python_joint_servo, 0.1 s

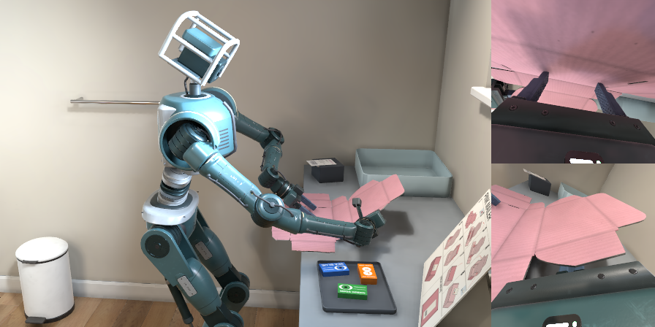R joints 50 14 -46 37 129 -61 42, 626 -39 862, 24 96 -16, 80 -10 59, 0. L joints 54 35 -100 121 -4 -85 98, 433 98 818, 79 0 -61, 1 100 0, 89. Torso joints 390. Base. Camera 389 -1756 1599, -10 95 -31, 99 11 0
right.servo_j([0.876, 0.247, -0.795, 0.649, 2.259, -1.069, 0.741])
right.gripper.move(0.000)
left.servo_j([0.943, 0.619, -1.740, 2.106, -0.065, -1.485, 1.708])
left.gripper.move(0.089)
torso.move(0.390)
base.move(0.000, 0.000, 0.000)

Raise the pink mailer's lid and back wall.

right.servo_j([0.878, 0.251, -0.778, 0.661, 2.258, -1.123, 0.647])
left.servo_j([0.940, 0.616, -1.745, 2.092, -0.042, -1.481, 1.699])
